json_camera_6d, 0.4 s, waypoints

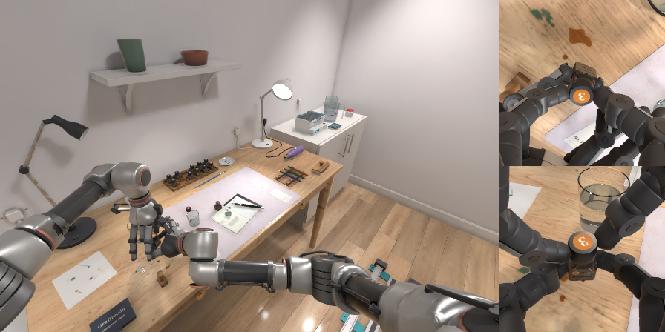R -311 252 718, -80 18 57, 39 -58 72, 17, tips 0 -18 143, 23 79 145, 0 16 146, -23 88 140. L -315 227 704, 0 85 53, 6 -53 85, 19, tips 0 19 143, 23 -81 143, 0 -18 145, -23 -79 144. Base. Camera 1423, 0 -85 -53
{"right": {"position": [-0.311, 0.252, 0.718], "rotation": [-0.457, -0.797, -0.394, 0.389, -0.577, 0.718], "gripper": 0.017, "thumb": [0.000, -0.018, 0.143], "index": [0.023, 0.079, 0.145], "middle": [0.000, 0.016, 0.146], "ring": [-0.023, 0.088, 0.140]}, "left": {"position": [-0.315, 0.227, 0.704], "rotation": [-0.998, -0.030, 0.049, 0.058, -0.532, 0.845], "gripper": 0.019, "thumb": [0.000, 0.019, 0.143], "index": [0.023, -0.081, 0.143], "middle": [0.000, -0.018, 0.145], "ring": [-0.023, -0.079, 0.144]}, "base": [0.000, 0.000, 0.000]}

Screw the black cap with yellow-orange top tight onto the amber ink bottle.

{"right": {"position": [-0.311, 0.252, 0.717], "rotation": [-0.457, -0.798, -0.393, 0.390, -0.577, 0.718], "gripper": 0.002, "thumb": [0.000, 0.011, 0.127], "index": [0.023, 0.079, 0.145], "middle": [0.000, -0.029, 0.114], "ring": [-0.023, 0.089, 0.140]}, "left": {"position": [-0.315, 0.227, 0.704], "rotation": [-0.998, -0.029, 0.049, 0.057, -0.532, 0.845], "gripper": 0.003, "thumb": [0.000, 0.008, 0.139], "index": [0.023, -0.099, 0.132], "middle": [0.000, 0.002, 0.138], "ring": [-0.023, -0.099, 0.132]}, "base": [0.000, 0.000, 0.000]}
